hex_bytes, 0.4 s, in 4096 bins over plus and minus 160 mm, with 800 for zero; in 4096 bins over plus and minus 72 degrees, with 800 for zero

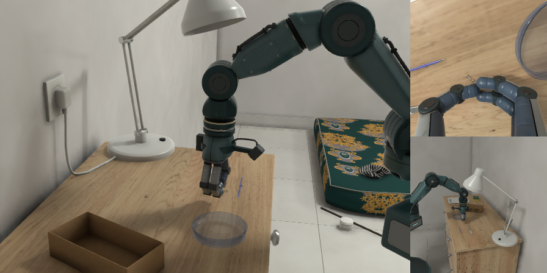R 31 424 851, -1 100 -2, -40 -2 -92, 0, tips 0 -6 107, 10 5 109, -10 3 108. Camera 450, 1 34 94, 100 -2 0

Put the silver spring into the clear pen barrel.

64B4A481E7F77EBCE6FFF800800800800800800800800800
